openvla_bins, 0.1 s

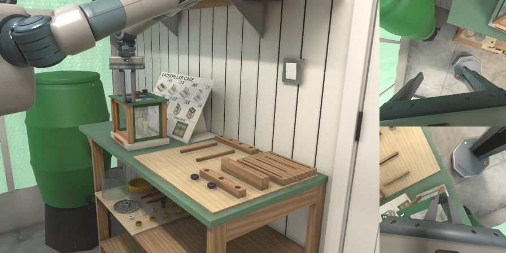R -240 -108 1321, -1 96 27, -100 -1 1, 25. L -772 -282 1471, 0 96 26, 86 14 -50, 128. Base. Camera 456, 0 -96 -26

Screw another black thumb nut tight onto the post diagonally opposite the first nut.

128 128 128 128 170 138 0 128 128 128 128 128 128 255 128 128 128
